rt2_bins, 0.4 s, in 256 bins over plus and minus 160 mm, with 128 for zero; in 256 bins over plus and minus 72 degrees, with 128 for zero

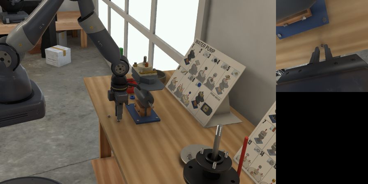R 439 -186 33, -1 0 -100, -22 -98 0, 19. Base. Camera -101 -1210 700, 47 77 -43, 86 -51 4

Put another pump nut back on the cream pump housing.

0 128 127 117 128 128 126 211 128 128 128
